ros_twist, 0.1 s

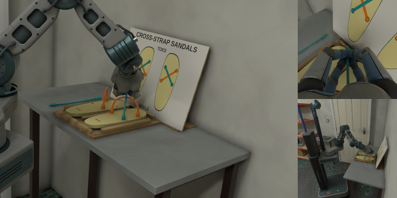R 634 -169 102, 76 23 -61, -22 -79 -57, 7, tips 0 -13 158, 13 0 158, 0 13 158, -14 0 158. Base. Camera -614 -606 490, 92 26 -30, 30 -95 10

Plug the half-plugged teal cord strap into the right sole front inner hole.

twist: {linear: {x: -0.031, y: -0.014, z: -0.005}, angular: {x: -0.11, y: 0.65, z: -0.12}}
gripper: {position: 0.000}
thumb: {thumb_x: 0.000, thumb_y: 0.070, thumb_z: -0.040}
index: {index_x: -0.100, index_y: 0.000, index_z: -0.070}
middle: {middle_x: 0.000, middle_y: -0.104, middle_z: -0.069}
ring: {ring_x: 0.104, ring_y: 0.000, ring_z: -0.070}
cmd_vel: {linear: {x: 0.000, y: 0.000}, angular: {z: 0.00}}
